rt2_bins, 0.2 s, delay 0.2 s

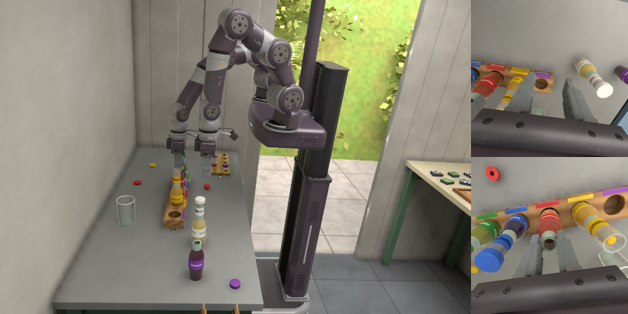R 432 95 160, -1 -1 -100, 1 100 -1, 25. L 320 262 224, 0 0 -100, 0 100 0, 44. Base. Camera 334 1348 744, -9 -92 -39, -99 7 8

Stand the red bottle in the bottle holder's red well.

0 128 128 119 128 128 128 214 128 128 128 128 128 128 135 128 128 128
